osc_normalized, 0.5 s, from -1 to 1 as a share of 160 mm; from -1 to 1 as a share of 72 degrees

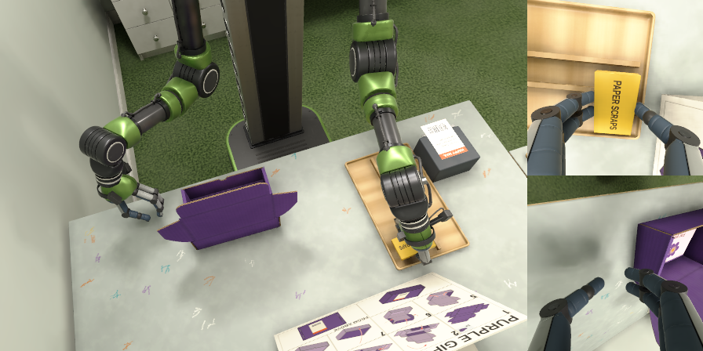R 428 -481 71, 38 39 -84, 0 91 42, 28, tips 0 -24 145, 12 21 146, -12 22 147. L 708 129 36, 0 22 -98, 100 2 0, 50, tips 0 33 145, 12 -34 147, -12 -34 147. Base. Camera 902 -245 974, -47 7 -88, 30 95 -8

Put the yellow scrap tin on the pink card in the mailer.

[0.000, 0.000, 0.000, 0.000, 0.000, 0.000, 0.55, 0.000, 0.000, 0.000, 0.000, 0.000, 0.000, 0.000, 0.000, 0.000, -0.553, -0.071, 0.380, 0.000, 0.000, 0.000, 0.44, 0.000, 0.000, 0.000, 0.000, 0.000, 0.000, 0.000, 0.000, 0.000, 0.000, 0.000, 0.000]
